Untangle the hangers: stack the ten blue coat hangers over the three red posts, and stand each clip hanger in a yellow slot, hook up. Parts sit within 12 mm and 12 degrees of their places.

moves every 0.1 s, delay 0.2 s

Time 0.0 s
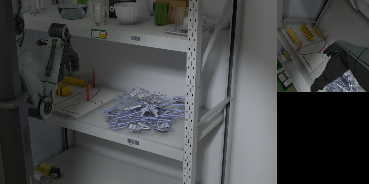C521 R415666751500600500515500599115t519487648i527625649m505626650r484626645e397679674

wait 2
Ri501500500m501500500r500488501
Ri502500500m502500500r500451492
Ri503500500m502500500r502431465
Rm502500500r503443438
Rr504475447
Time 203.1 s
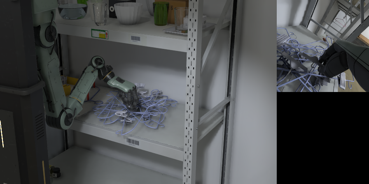C521 R492708748521598499590481461002t520544648i531565651m508566649r486552567e415699690

hold
hold
hold
hold
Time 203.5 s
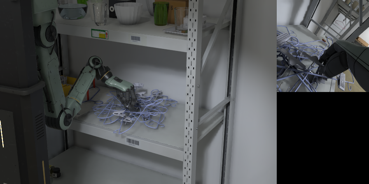C521 R490707748521598497591480463002t520544648i531565651m508565649r486552567e414699690

Re499497498
Rt502522492i497486494m499490495
Re498493496
R499501500e497490494
R499501500500499500500e497488493
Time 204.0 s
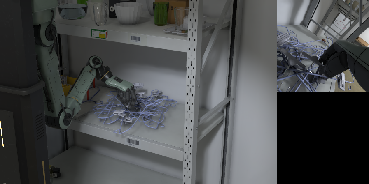C521 R490707748521598497591480462002t520544648i531565650m508565649r486552567e414697689

Re497487493
R500500500e497485494
Re497483494
Re497482493
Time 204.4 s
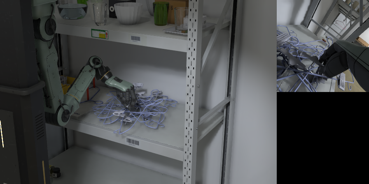C521 R490707748520598497591480463002t520544648i531565650m508566649r486552567e413691686

Re497481493
Re497481494
Re497481495
Re498481495
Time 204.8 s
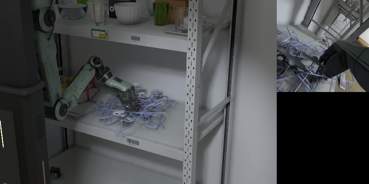C521 R490707748520598497591480463002t520544648i531565650m508566649r486552567e411683684

Re498481495
Re498481496
Re498481496
Re498481497
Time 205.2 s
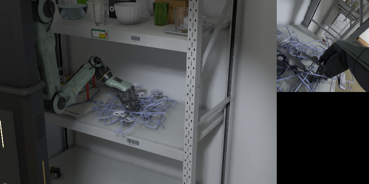C521 R490707748520598497591480463002t520544648i531565650m508566649r486552567e410674682

Re499481497
R500499500e499483498
Re499486499
Re500490499
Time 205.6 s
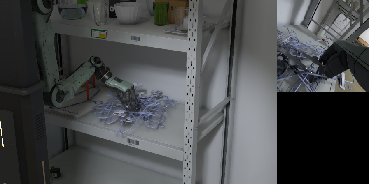C521 R490707748520598497591480463002t520544648i531565650m508566649r486552567e410666681

Re500492499
Rt501522492m499490496
R500498500
hold
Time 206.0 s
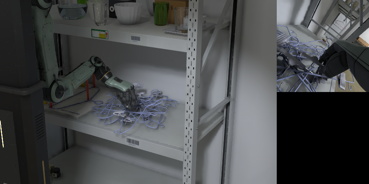C521 R490707748520598497591480463002t520544648i531565650m508566649r486552567e410662680

R500499500
hold
hold
R500499500501501500500
R498495500503504502500
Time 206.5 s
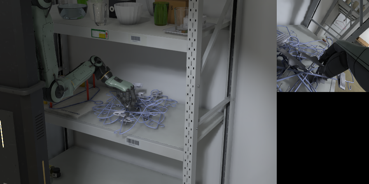C521 R490707748520598497591480463002t520544648i531565650m508566649r486552567e410662680

R495492501505508505500
R491490500506512507500
R488489499506514508500
R485491498503511506500
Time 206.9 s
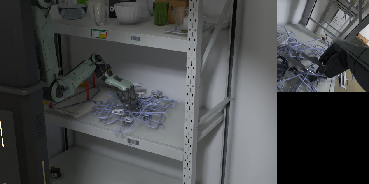C521 R488705748515599501588487454002t519544648i531565650m508566650r486552567e411662683

R483493498499506501500
R486491502497499494500
R492489505498494490500
R497486504501494492500
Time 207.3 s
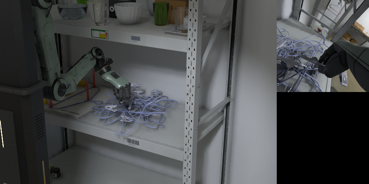C521 R482701748512599502582492443002t518544648i531564650m508566650r486552567e410662683

R500485500502496497500
R501491499502498499500
hold
R500500500
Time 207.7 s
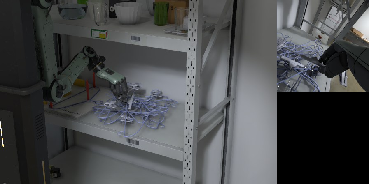C521 R481695749521598505585484449002t518544648i531564650m508566650r486552567e409662680

hold
R501499500
R506498500501500499500
R513497501502499498500t504522492m499489494
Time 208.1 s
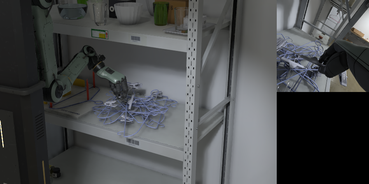C521 R481695749521598505585484449002t518544648i531564650m508566650r486552567e409662680

R527494502503498496500
R542493502503498495500
R552495501503501498500
R556497499502505502500
